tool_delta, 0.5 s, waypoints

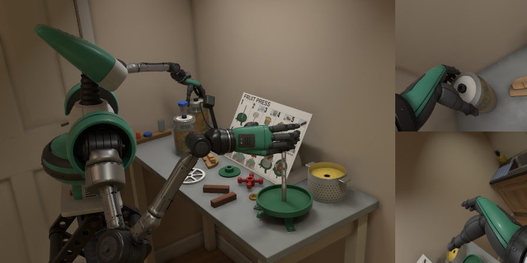R 168 408 1032, 60 15 79, 80 -7 -59, 96, tips 15 -12 123, 21 106 124, 4 106 125, -13 107 122, -28 104 102. L -64 648 2082, 2 100 1, -80 2 -60, 96, tips 25 10 124, 21 -103 124, 1 -99 125, -13 -94 121, -28 -95 107. Base. Camera 820, -3 36 93, 100 8 0

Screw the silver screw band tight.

R500500501 L501499501501500497501t501510494i499490496m501488498r500487499l500491496 B500500500
